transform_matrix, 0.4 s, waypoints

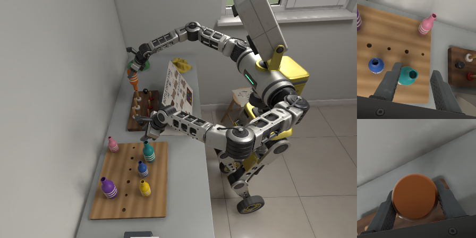R 632 -480 245, 52 -28 -81, -47 -88 0, 56. L 618 43 263, 51 -35 -78, -34 -92 19, 46. Base. Camera 578 689 1003, -13 -68 -73, -97 24 -5
right matrix: 0.714 -0.472 0.517 0.632 -0.380 -0.882 -0.279 -0.480 0.588 0.002 -0.809 0.245; gripper: 0.056
left matrix: 0.791 -0.336 0.512 0.618 -0.165 -0.922 -0.350 0.043 0.590 0.193 -0.784 0.263; gripper: 0.046
base: 0.000 0.000 0.000

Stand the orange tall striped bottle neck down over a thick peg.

right matrix: 0.714 -0.471 0.518 0.632 -0.380 -0.882 -0.279 -0.480 0.588 0.002 -0.809 0.245; gripper: 0.045
left matrix: 0.756 -0.355 0.549 0.623 -0.286 -0.935 -0.211 0.017 0.588 0.003 -0.809 0.211
